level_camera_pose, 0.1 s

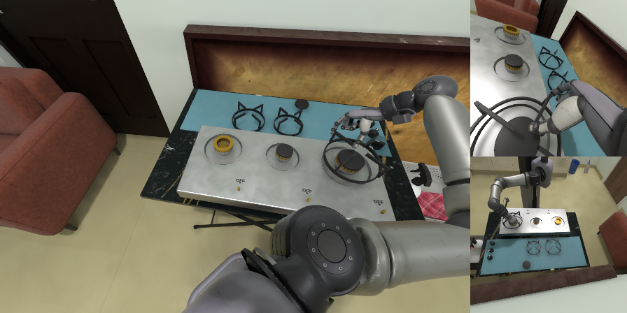R 325 422 362, -19 94 -28, -57 13 81, 40, tips 12 4 105, 12 76 106, 5 38 53, -9 36 47. Base. Head -40 55. Camera 1295, 0 82 57, 100 0 0
R581605341481594472443513581040t500500500i500500500m500500500r500500500 B500500500 E500500

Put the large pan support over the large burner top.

R581609341481594471443513581024t502532495i503466495 E501500
